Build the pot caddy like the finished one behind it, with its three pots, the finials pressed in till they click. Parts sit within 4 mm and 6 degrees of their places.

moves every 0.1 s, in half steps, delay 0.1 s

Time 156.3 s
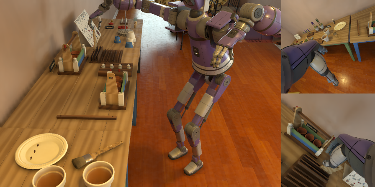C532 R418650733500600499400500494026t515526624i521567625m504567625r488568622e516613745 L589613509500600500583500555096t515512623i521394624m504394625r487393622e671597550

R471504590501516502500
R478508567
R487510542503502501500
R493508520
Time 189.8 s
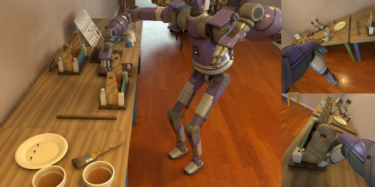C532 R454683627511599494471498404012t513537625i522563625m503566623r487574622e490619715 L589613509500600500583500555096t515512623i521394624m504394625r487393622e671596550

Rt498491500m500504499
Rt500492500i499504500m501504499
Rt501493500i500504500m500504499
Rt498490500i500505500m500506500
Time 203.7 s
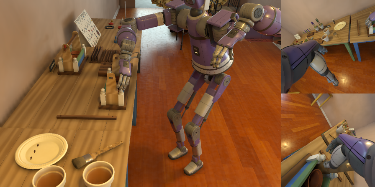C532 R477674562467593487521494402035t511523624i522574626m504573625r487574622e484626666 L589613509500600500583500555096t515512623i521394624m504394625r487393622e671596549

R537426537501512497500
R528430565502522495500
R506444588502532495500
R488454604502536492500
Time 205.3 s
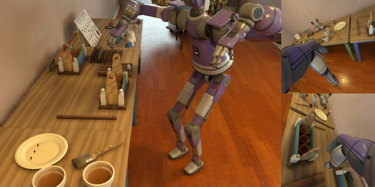C532 R463648638485598508437496423035t511523624i522574626m504573625r487574622e496612725 L589613509500600500583500555096t515512623i521394624m504394625r487393622e671596550

R464498610496536493500
R465500609494536494500
R466500611495536496500
R470502609495536496500
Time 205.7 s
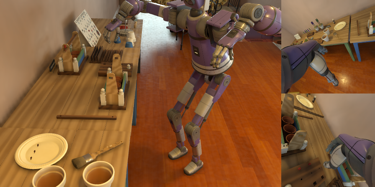C532 R456647661491599507418497442035t511523624i522574626m504573625r487574622e508611739 L589613509500600500583500555096t515512623i521394624m504394625r487393622e671596550

R471504611495536496500
R471508611494536497500
R472510613494536497500e554500531
R476512615494538497500e553508528
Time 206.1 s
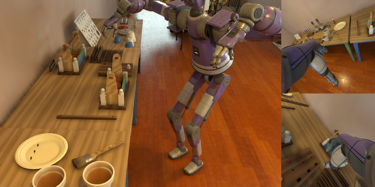C532 R450648684495600505406497465035t511523624i522574626m504573625r487574622e521610748 L589613509500600500583500555096t515512623i521394624m504394625r487393622e671596550

R477512614494538497500
R479514613494536497500
R482518614495536498500
R485520615493536499500
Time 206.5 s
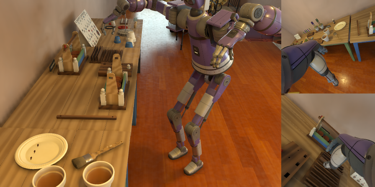C532 R446651707499600500400499490035t511523624i522574626m504573625r487574622e531610753 L589613509500600500583500555096t515512623i521394624m504394625r487393622e671596550

R488522613493536499500
R488522613494536501500e531504510
R488524613494536501500e522506506
R490528612494536501500e516506505
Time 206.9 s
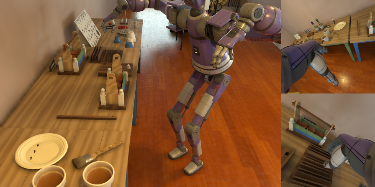C532 R443655731498600495401499516035t511523624i522574626m504573625r487574622e538610755 L589613509500600500583500555096t515512623i521394624m504394625r487393622e671596550

R493532610494536501500e511504503
R495532609493538504500e511504503
R496538610494538501500e500506500
R497542608495534503500
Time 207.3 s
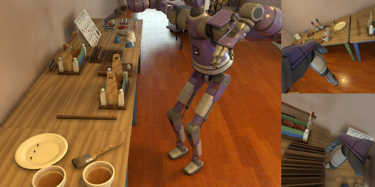C532 R442662753495599491409500542035t511523624i522574626m504573625r487574622e541611756 L589613509500600500583500555096t515512623i521394624m504394625r487393622e671596550

R497546600495530503500
R500552590497520502500
R500552573
R500546548
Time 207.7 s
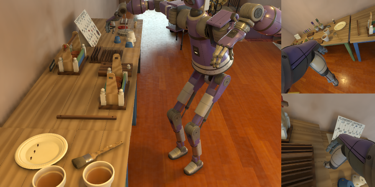C532 R441672773493599488418501557035t511523624i522574626m504573625r487574622e539612756 L589613509500600500583500555096t515512623i521394624m504394625r487393622e671596550

R499536526
R500520509
hold
hold
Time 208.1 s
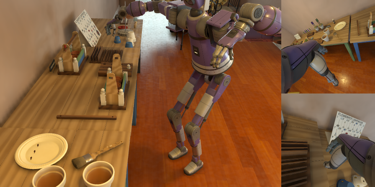C532 R441678778492599488418500557035t511523624i522574626m504573625r487574622e537614755 L589613509500600500583500555096t515512623i521394624m504394625r487393622e671596550

hold
hold
B501501500
B502504499
R499500498 B504507498
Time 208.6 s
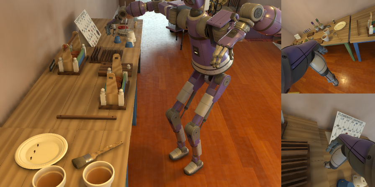C532 R441678778492599488418500557035t511523624i522574626m504573625r487574622e537614755 L589613509500600500583500555096t515512623i521394624m504394625r487393622e671596550

B505509497
B506512496
B507514495
B509517494
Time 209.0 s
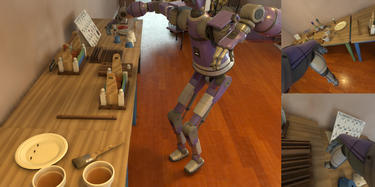C532 R443679775492599488418500558035t511523624i522574626m504573625r487574622e538614751 L588613505500600500584500554096t515512623i521394624m504394625r487393622e671596545

B510520493
B511522493
B512524492
B514526491
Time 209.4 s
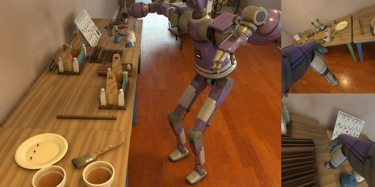C532 R446678768492599489420500559035t511523624i522574626m504573625r487574622e541614744 L587613496500600500585500553096t515512623i521394624m504394625r487393622e670596535

B515529490
B516531490
B517533489
B518534489
